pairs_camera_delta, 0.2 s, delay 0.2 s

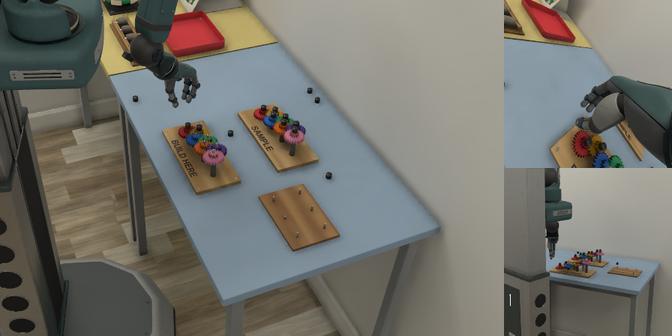R -183 -177 1693, -6 73 68, 69 -46 56, 22, tips 15 28 125, 24 65 126, 6 65 125. Base. Camera 1096, 6 -74 -67

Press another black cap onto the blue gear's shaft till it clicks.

position x=-80 y=-37 z=+55 rotation rx=+0.4 ry=-12.9 rz=-12.3 grip=-1 thumb thumb_x=+0 thumb_y=+0 thumb_z=+0 index index_x=+0 index_y=+0 index_z=+0 middle middle_x=+0 middle_y=+0 middle_z=+0 | base forward=+0 left=+0 turn_left=+0.0
